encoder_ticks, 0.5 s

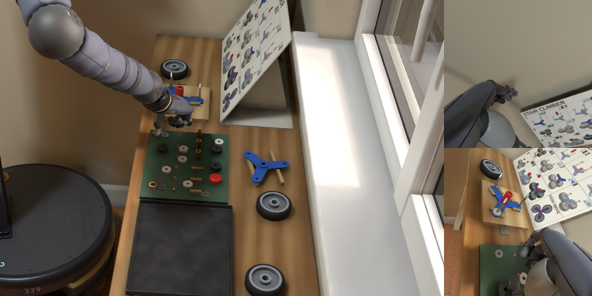R joints 42 78 -92 107 64 -10 -4, 376 -330 808, 0 1 -100, 75 66 1, 19, tips 17 23 107, 17 71 107, 6 43 74, -10 40 66, -21 39 60. L joints 87 -7 -36 71 26 -115 41, 610 -23 1314, 0 0 -100, -100 0 0, 96, tips 15 12 123, 21 -106 124, 4 -106 125, -13 -107 122, -28 -104 102. Torso joints 783. Camera 111 -1605 1815, 24 74 -63, 97 -24 8
2520,2940,1004,3267,2776,1936,2004,19,17,23,107,17,71,107,6,43,74,-10,40,66,-21,39,60,3039,1972,1635,2860,2341,738,2515,96,15,12,123,21,-106,124,4,-106,125,-13,-107,122,-28,-104,102,783

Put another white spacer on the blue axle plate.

2538,2957,986,3201,3393,1903,1328,19,17,23,107,17,71,107,6,43,74,-10,40,66,-21,40,59,3040,1971,1635,2859,2341,738,2514,96,15,12,123,21,-106,124,4,-106,125,-13,-107,122,-28,-104,102,783
